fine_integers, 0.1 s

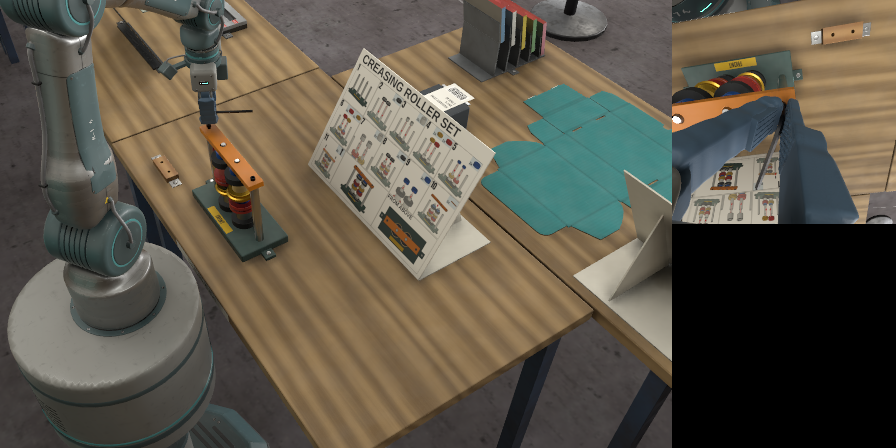R 383 158 210, -3 3 -100, 60 80 0, 4. Base. Camera -264 -873 1111, 49 50 -71, 71 -70 0
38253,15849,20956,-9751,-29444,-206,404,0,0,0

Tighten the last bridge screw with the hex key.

38172,15674,20840,-16621,-26267,-127,0,-7,-6,0
